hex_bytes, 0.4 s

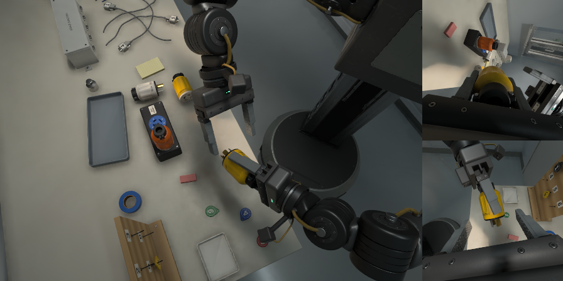R 41 484 203, 22 74 -63, -83 -20 -53, 86. L 54 534 160, -71 36 60, -25 -93 27, 54. Camera 754, -1 93 38, 100 1 0

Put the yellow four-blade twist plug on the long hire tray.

80D7FBA108198257D737880080080080080080099B
